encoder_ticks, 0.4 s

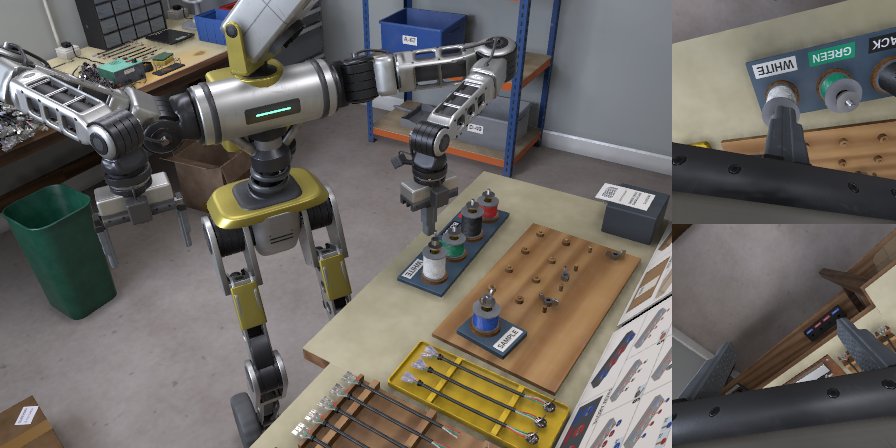R joints -13 127 21 117 -55 78 -145, 352 -305 291, 0 0 -100, 0 100 0, 110. L joints 106 67 -116 132 -94 77 -110, 323 244 127, 1 0 -100, -9 100 0, 0. Torso joints 418. Base. Camera 1229 -304 868, -77 29 -56, 39 92 -7
1900,3496,2290,3384,1419,2935,399,110,3255,2807,724,3552,984,2924,793,0,418,0,0,2048

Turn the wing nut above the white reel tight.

1898,3497,2290,3383,1418,2934,398,110,3244,2802,736,3459,1008,2927,792,0,418,0,0,2048
